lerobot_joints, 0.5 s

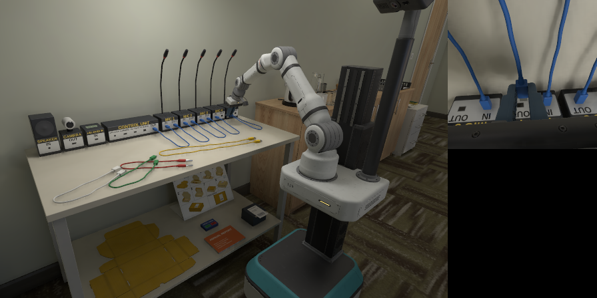R joints 102 42 79 12 35 -22, -66 -711 863, 3 -42 -91, 100 4 1, 15. Torso joints 385. Base. Camera 1000 507 1301, -60 -70 -38, -77 63 3
{"j1.pos": 102.0, "j2.pos": 42.1, "j3.pos": 79.4, "j4.pos": 11.6, "j5.pos": 34.9, "j6.pos": -22.2, "grip.pos": 13, "t1.pos": 385.4, "forward.pos": 0.0, "left.pos": 0.0, "turn_left.pos": 0.0}

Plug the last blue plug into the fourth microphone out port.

{"j1.pos": 101.4, "j2.pos": 47.0, "j3.pos": 73.2, "j4.pos": 8.4, "j5.pos": 35.5, "j6.pos": -17.5, "grip.pos": 0, "t1.pos": 385.4, "forward.pos": 0.1, "left.pos": 0.0, "turn_left.pos": 0.0}
